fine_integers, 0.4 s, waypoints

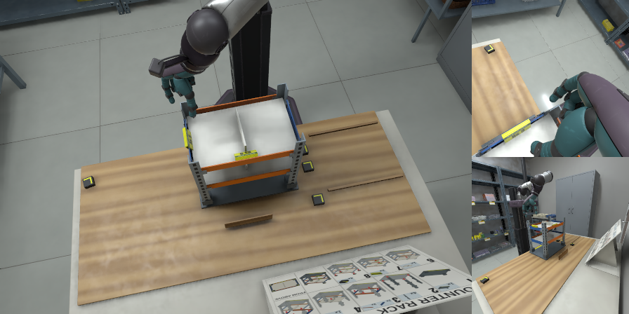R 520 -280 342, 29 -5 -96, -80 -57 -21, 43, tips 15 7 124, 15 86 126, 6 44 74, -10 40 66, -21 39 60. Base. Camera 1032 -212 992, -47 4 -88, 19 98 -5
51961,-28025,34192,-26662,14171,-4335,4322,1539,691,12418,1532,8646,12550,637,4380,7413,-997,4031,6591,-2096,3879,5968,0,0,0

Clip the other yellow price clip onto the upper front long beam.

54334,-29496,33717,-25388,20094,-4450,4314,1536,702,12420,1528,8641,12553,640,4355,7480,-1002,4040,6524,-2077,3922,5955,11,-12,1
